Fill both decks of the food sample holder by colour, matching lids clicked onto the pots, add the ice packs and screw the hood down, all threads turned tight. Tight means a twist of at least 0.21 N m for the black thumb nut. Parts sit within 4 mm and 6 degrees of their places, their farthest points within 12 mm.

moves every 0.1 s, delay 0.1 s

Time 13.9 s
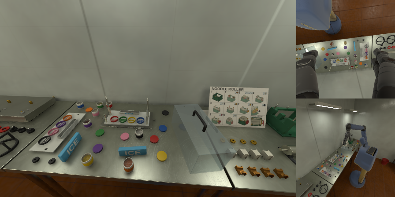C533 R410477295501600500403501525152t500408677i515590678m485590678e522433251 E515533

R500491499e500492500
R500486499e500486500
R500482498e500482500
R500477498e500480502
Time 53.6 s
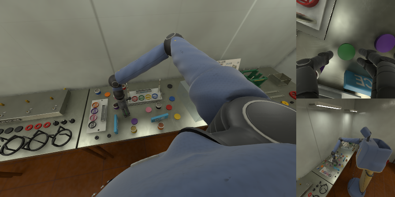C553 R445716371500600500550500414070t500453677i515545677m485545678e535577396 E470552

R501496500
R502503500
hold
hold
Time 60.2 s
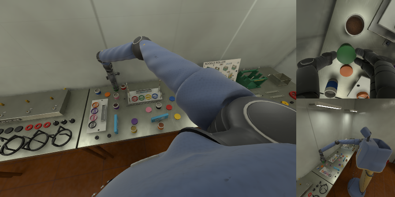C553 R409708443500600500550500414049t500465676i515536677m485536677e492577385 E470552

R501506497t500531489
R501508497
R501509497
R501510497
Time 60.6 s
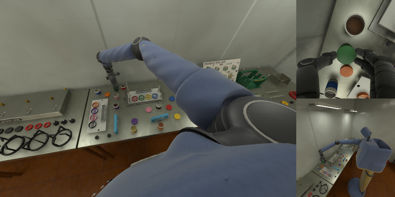C553 R409709443500600500550500414048t500465676i515535677m485536677e491577385 E470552

R501511498
hold
hold
R501498497t500529490i500477494m500477494
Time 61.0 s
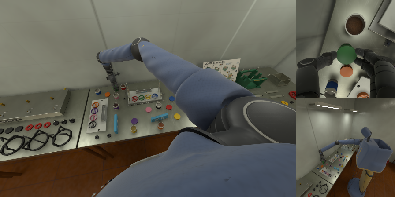C553 R409709444500600500550500414048t500465676i515536677m485536677e490578385 E470552

R501484496t500524493i500481496m500481496
R502467491500501500500t500522494i500483497m500483497
R503450483500503500500t500519495i500485497m500485497e519467512
R506447472500504500500t500518495i500485497m500486497e525465512
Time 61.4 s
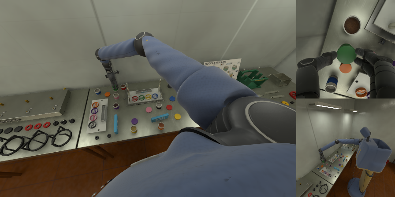C553 R410700440500600500549500413049t500465676i515536678m485536678e496572386 E470552

R509454464500504500500t500517496i500486497
R513462460500504500500t500516496i500487497m500487497
R517468458499504500500t500515496m500488497
R523472458498505500500i500488497
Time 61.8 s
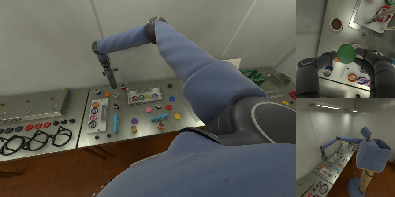C553 R415682426499600502544502410050t500464676i515536678m485536678e510558393 E470552

R529475460498505499500i500488498m500488498
R535479462499505499500t500515497m500489498e534474505
R540484465499505499500t500514497i500489498e536475504
R546487472498505499500e541485503
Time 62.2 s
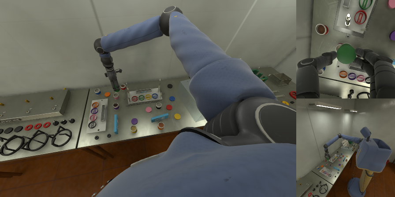C553 R428673409499600502537502407050t500464676i515536678m485537678e527549396 E470552

R550492479498505499500
R553497487499505499500
R554502495499505500500
R553509503499505500500
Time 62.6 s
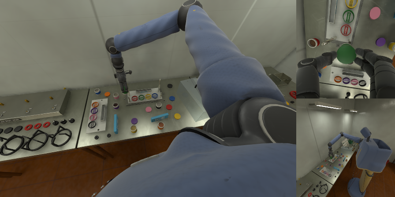C553 R450670402499600501530501405050t500464676i515536678m485537678e548544398 E470552

R551514509499505499500e545508497
R547520513499505499500e538511496
R541526517500504499500e534519496
R533535516500504499500e524528497
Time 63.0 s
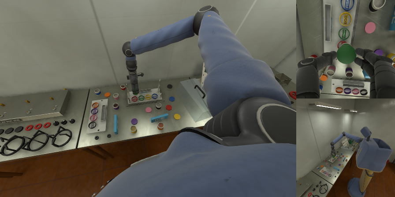C553 R471679408500600500523500403050t500464676i515536678m485537678e568548396 E470552

R523536514500504500500
R514533509
R506524504501501500500
R502512499
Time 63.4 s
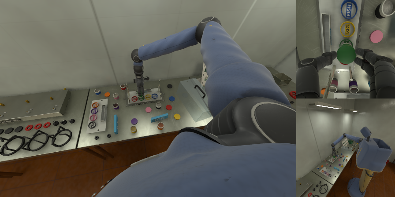C553 R480694413500600499519500402050t500464676i515536678m485537678e575559395 E470552

R500502498
hold
hold
hold
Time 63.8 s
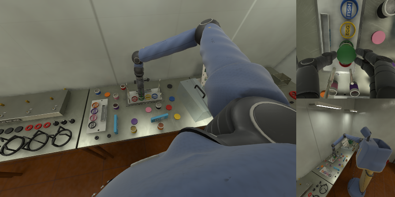C553 R480697413500600500518500402050t500464676i515536678m485537678e575561395 E470552

R500504498
R501510497
R501511498
R500509498
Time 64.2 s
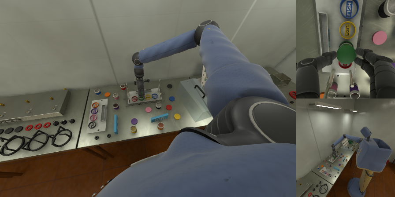C553 R481700413500600500518500402050t500464676i515536678m485537678e575562395 E470552

R500508498
R500507498
hold
hold
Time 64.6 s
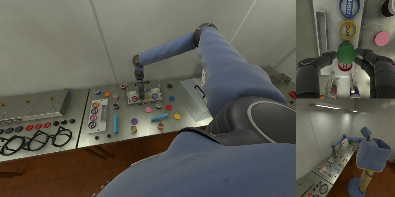C553 R481704413500600500518500402050t500464676i515536678m485537678e574565395 E470552

Rt500511497i500492498m500492498
R499499498t500504499i500497499m500497499
Rt500499500i500501500m500501500
Rt500498500i500502500m500502500
Rt500497500i500503500m500503500
Rt500496500i500504500m500504500
Rt500491500i500508500m500508500
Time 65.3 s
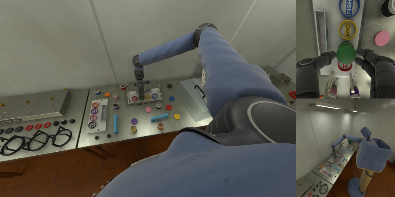C553 R480704413500600500518500402056t500461676i515539678m485539678e574565395 E470552

Ri500506500m500506500
Rt500495500
R500497499
R500488499e499493501
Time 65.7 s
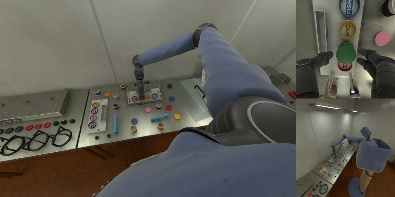C553 R480704413500600500518500402070t500453676i515545678m485545678e574565395 E470552

R501478497
R507475488
R516479477
R527489469
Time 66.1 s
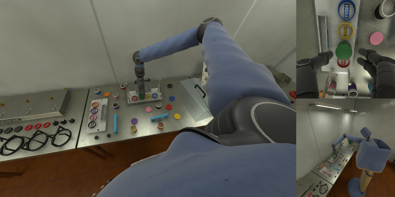C553 R483695410500600501518501402070t500453676i515545678m485545678e577559395 E470552

R536497465e535499490
R542503467
R544506471
R546509474
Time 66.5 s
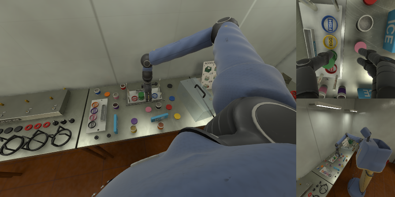C553 R499694397500600501518501402070t500453676i515545678m485545678e592558391 E470552

R547510478e545505480
R549511482499501500500e544502478
R550512485e544505475
R551514489e545506473
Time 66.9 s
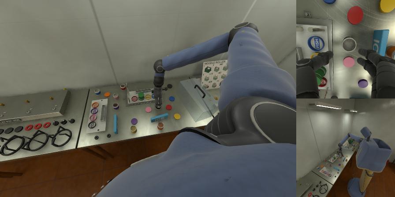C553 R520700388500600500518500402070t500453676i515545678m485546678e612560382 E470552

R550515494
R548518499
R545519503500500499500
R532520503
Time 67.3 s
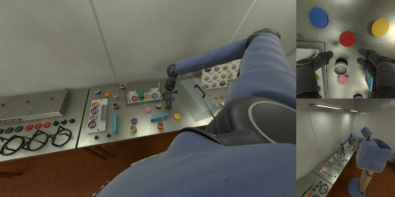C553 R541708387500600499518500402070t500453676i515545678m485546678e629563371 E470552

R519517503
R507510502
R502502500
hold
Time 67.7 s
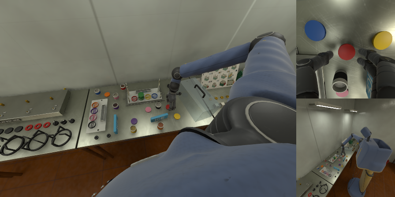C553 R548714389500600499518499402070t500453676i515545678m485546678e634565367 E470552

hold
R500507498e496501503
R499514498
R499514498t500504500i500497500m500497500
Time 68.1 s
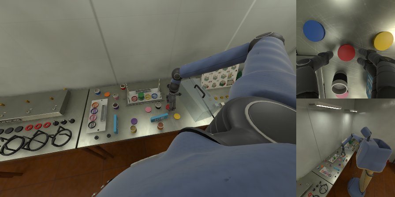C553 R549717389500600500518500402070t500453676i515545678m485546678e633566367 E470552

R499510498t500502500i500498500m500498500
Rt500505500i500496500m500496500
R500500498t500500501i500500501m500499500
Rt500499500
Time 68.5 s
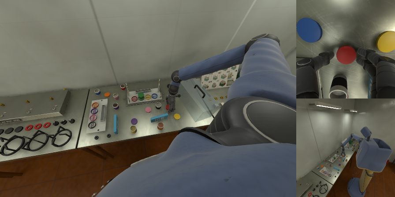C553 R548721388500600500518500402065t500456676i515543678m485543678e632567369 E470552

Ri500501500
Rt500504500i500496500m500496500
Rt500505500i500495500m500495500
R499501498
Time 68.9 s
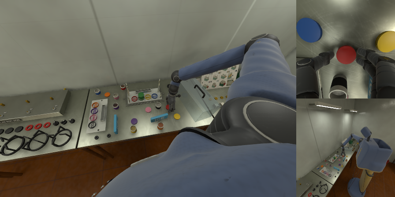C553 R548721388500600499518499402064t500456676i515542678m485543678e632567369 E470552

R500501498t500505500i500495500m500495500
Rt500505500i500495500m500496500
Rt500505500i500495500m500496500
Rt500505500i500495500m500496500
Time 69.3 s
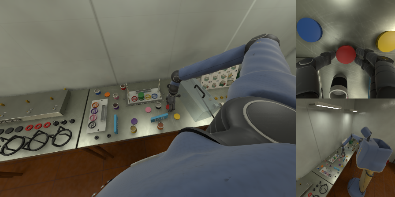C553 R548721389500600500518500402055t500460677i515537678m485537678e632567369 E470552

Rt500501500i500495500m500501500
Rt500502499i500499500m500499500
Rt500505499i500498500m500497500
Rt500509498i500496499m500495499
R500499498i500495499m500494499
R500490498500501500500
R499476499t500508499i500494499m500494499
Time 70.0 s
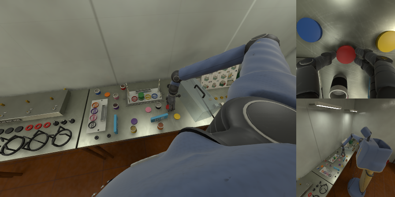C553 R548721388500600500518500402051t500462676i515536678m485536678e632567369 E470552

R497461502501503500500
R494451505500505500500e509485493
R489449510500506500500e503483498
R483451516500507499500
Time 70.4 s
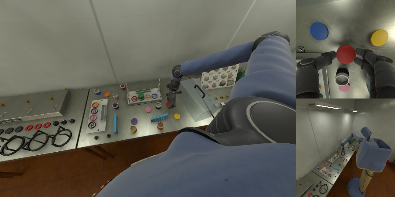C553 R547706389499600500513500401051t500462677i515536678m485536678e636563365 E470552

R477457521499507499500
R472461526499507500500
R467468528500508499500
R464472529500509499500
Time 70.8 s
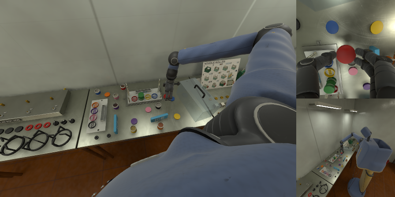C553 R539688399499600500503500400051t500462677i515536678m485536678e632557369 E470552

R460478528500509500500
R459483528500508500500
R457486528501508500500
R456489528501509500500
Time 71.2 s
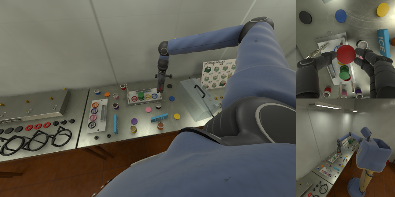C553 R522678411500600499490499401051t500462677i515536678m485536678e617554379 E470552

R455492526501510500500
R454495525501509500500e451491521
R454497524501509500500e449491520
R453497524501509500500e450498517
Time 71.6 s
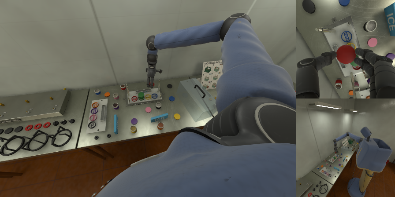C553 R503676423500600499476499403051t500462677i515536678m485536678e598552388 E470552

R453500521501509500500
R453502521501509500500
R452500521501509500500
R452505518501509500500
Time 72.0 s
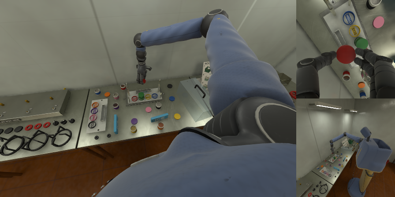C553 R482675434500600500463500407051t500462677i515536678m485536678e576552395 E470552

R451506517501509501500
R451507517501509501500e446510506
R451510515501508500500
R450511514501507500500
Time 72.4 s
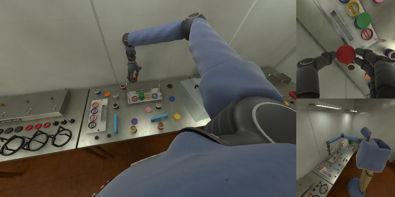C553 R462679442500600499450499413051t500462677i515536678m485536678e554556398 E470552

R452515511501507500500
R453518509502507500500
R456523506502506500500
R463527503501505501500
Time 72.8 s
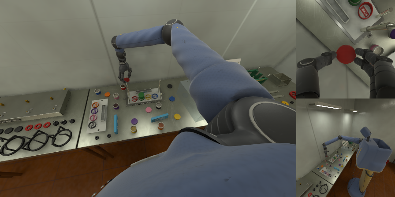C553 R441686448501600499441500419051t500462677i515536678m485536678e529563397 E470552

R476526501501504501500
R490521500501503500500
R497511499
hold
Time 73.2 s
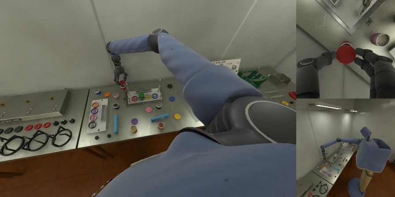C553 R430697449500600499436500423051t500462677i515536678m485536678e515572393 E470552

R500498498
hold
R499500498
R499506497
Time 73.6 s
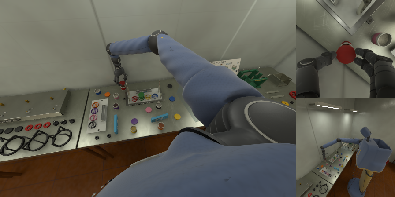C553 R429698449500600500436500423051t500462677i515536678m485536678e514572393 E470552

R500513496
R501516497
R500514498
R500508498
